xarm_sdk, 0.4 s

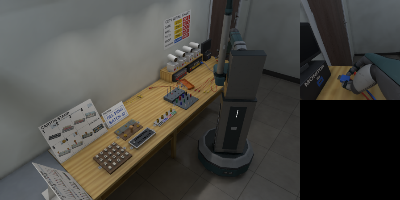R 779 75 63, 52 57 -64, 74 -68 0, 5, tips 16 33 124, 17 62 126, 7 45 62. Base. Camera -1674 469 1243, 79 14 -59, 13 -99 -6
arm.set_servo_cartesian([778.7, 75.2, 62.9, -179.9, -50.2, 47.5])
arm.set_gripper_position(48)
arm.move_thumb(15.6, 33.0, 124.1)
arm.move_index(16.6, 61.9, 126.1)
arm.move_middle(6.9, 45.0, 62.0)
base.move(0.0, 0.0, 0.0)

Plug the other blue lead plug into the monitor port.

arm.set_servo_cartesian([795.3, 92.0, 44.6, -180.0, -49.0, 49.3])
arm.set_gripper_position(0)
arm.move_thumb(17.5, 51.8, 117.1)
arm.move_index(18.5, 41.8, 118.0)
arm.move_middle(6.8, 45.0, 62.8)
